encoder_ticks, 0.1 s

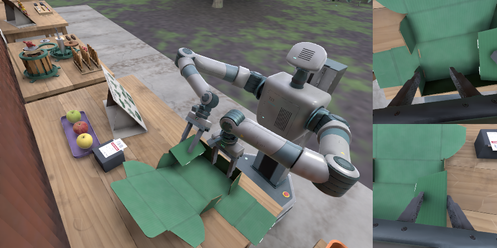R joints 111 41 -107 128 -118 67 -88, 626 -129 97, 61 17 -78, 10 -99 -13, 59. L joints 106 25 -90 98 105 -96 79, 587 84 139, 0 1 -100, 10 -99 -1, 79. Torso joints 513. Base. Camera 1055 445 868, -45 -61 -66, -83 56 5
3308,2514,835,3499,700,2812,1047,59,3256,2336,1029,3158,3245,961,2945,79,513,0,0,2048

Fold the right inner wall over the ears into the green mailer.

3307,2514,833,3497,705,2811,1042,58,3199,2307,1001,3167,3189,1012,2996,96,513,0,0,2048
